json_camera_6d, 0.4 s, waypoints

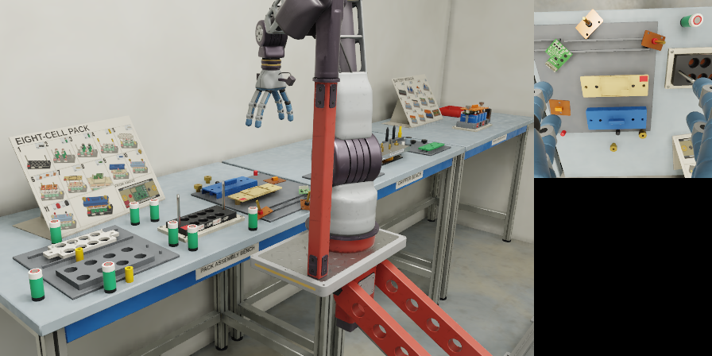R 10 -177 1579, -1 96 29, -67 21 -72, 126, tips 18 -74 147, 18 74 147, -18 74 147, -18 -74 147. Base. Camera 1430, 1 -96 -29
{"arm": {"position": [0.010, -0.177, 1.579], "rotation": [0.745, 0.202, -0.636, -0.667, 0.207, -0.716], "gripper": 0.126, "thumb": [0.018, -0.074, 0.147], "index": [0.018, 0.074, 0.147], "middle": [-0.018, 0.074, 0.147], "ring": [-0.018, -0.074, 0.147]}, "base": [0.000, 0.000, 0.000]}

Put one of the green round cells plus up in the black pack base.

{"arm": {"position": [-0.113, -0.109, 1.508], "rotation": [0.739, 0.059, -0.671, -0.667, 0.210, -0.715], "gripper": 0.126, "thumb": [0.018, -0.074, 0.147], "index": [0.018, 0.074, 0.147], "middle": [-0.018, 0.074, 0.147], "ring": [-0.018, -0.074, 0.147]}, "base": [0.000, 0.000, 0.000]}
